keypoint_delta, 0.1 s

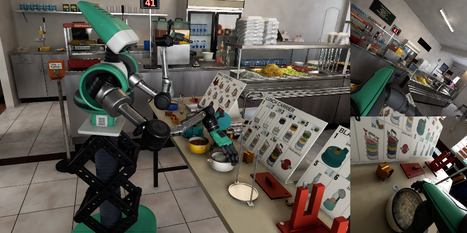R 238 603 1081, 0 100 0, 70 0 -71, 96, tips 15 -25 115, 21 118 117, 4 119 117, -12 118 115, -28 112 97. L 73 115 1642, 89 17 42, 38 21 -90, 96, tips 15 12 123, 21 -106 124, 4 -106 125, -13 -107 122, -28 -104 102. Base. Camera 646, 1 35 94, 100 -2 0

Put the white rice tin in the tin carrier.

R500503500500500500500499499t500505503i500494504m500495504r500495503l500496503 L500500500 B500500500
